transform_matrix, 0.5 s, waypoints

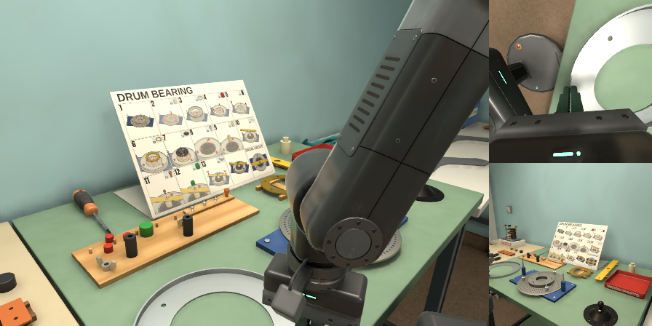R 323 8 867, 0 0 -100, 99 -14 0, 3. Base. Camera 320 348 1239, 24 -91 -34, -96 -27 2
matrix: 0.145 0.989 -0.004 0.323 0.989 -0.145 -0.001 0.008 -0.002 -0.004 -1.000 0.867; gripper: 0.003
base: 0.000 0.000 0.000

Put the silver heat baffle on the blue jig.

matrix: 0.148 0.831 -0.536 0.364 0.989 -0.124 0.080 0.002 0.000 -0.542 -0.840 0.995; gripper: 0.000
